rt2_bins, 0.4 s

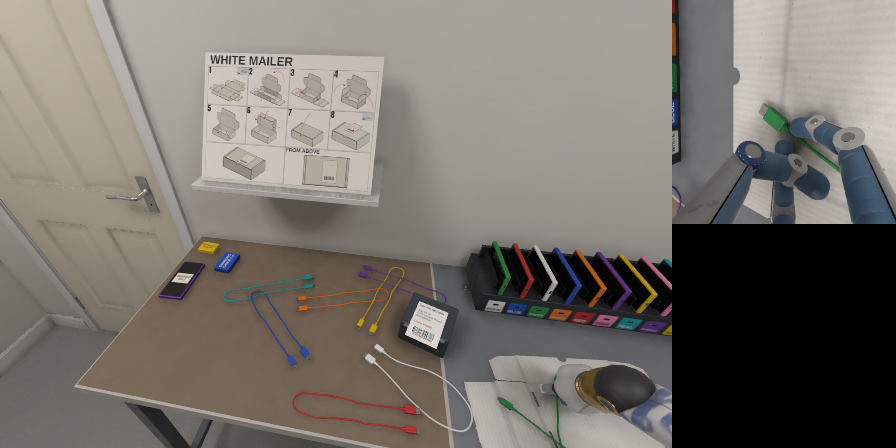R 429 -278 25, 46 -19 -87, -80 33 -50, 23, tips 0 28 102, 13 8 146, -14 8 146. Base. Camera 26 165 720, 79 13 -60, 17 -99 0

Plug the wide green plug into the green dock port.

0 130 127 123 128 128 128 212 128 128 128 128 128 128 129 129 129 128 128 128
